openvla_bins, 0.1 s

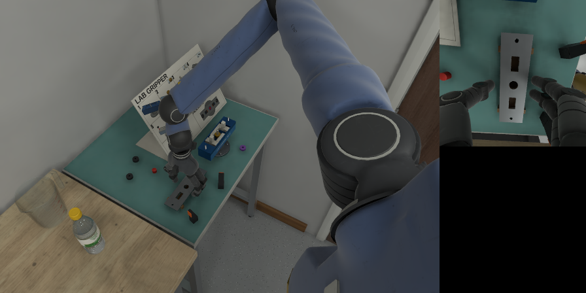R -125 137 1240, 0 64 77, 87 39 -32, 71, tips 0 -48 177, 15 46 179, -15 46 178. Base. Camera 1071, 0 -65 -76

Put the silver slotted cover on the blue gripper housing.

128 129 129 128 128 128 120 128 128 128 128 128 128 128 128 128 128 128 128
